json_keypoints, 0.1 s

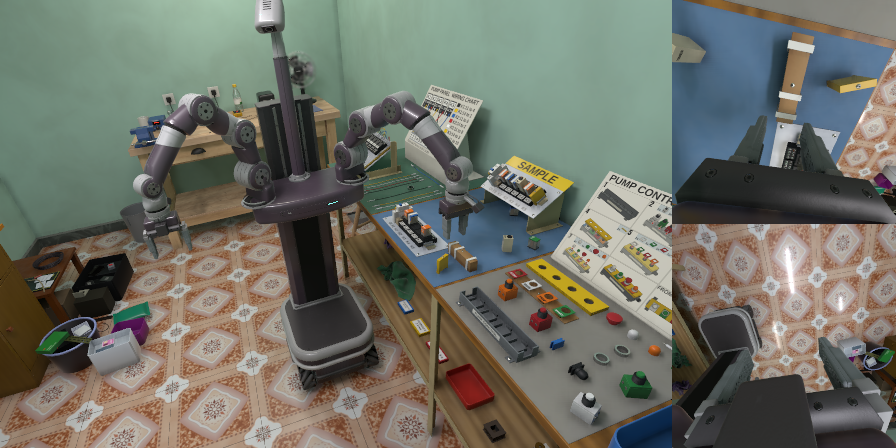R 241 -496 140, 0 0 -100, 0 -100 0, 94. L 477 382 80, -2 1 -100, -1 -100 -1, 47. Base. Camera 1386 -256 776, -83 22 -51, 31 94 -10
{"right": {"points": [241.5, -496.5, 259.6, 241.3, -439.4, 139.6, 241.3, -553.4, 139.5]}, "left": {"points": [479.3, 380.7, 199.5, 477.0, 348.2, 79.2, 477.7, 415.3, 79.8]}, "base": [0.0, 0.0, 0.000]}

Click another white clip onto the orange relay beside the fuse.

{"right": {"points": [240.8, -496.5, 259.6, 240.7, -439.4, 139.6, 240.7, -553.4, 139.6]}, "left": {"points": [481.5, 380.8, 189.2, 480.3, 348.6, 68.7, 481.0, 416.1, 69.6]}, "base": [-0.1, 0.0, 0.000]}
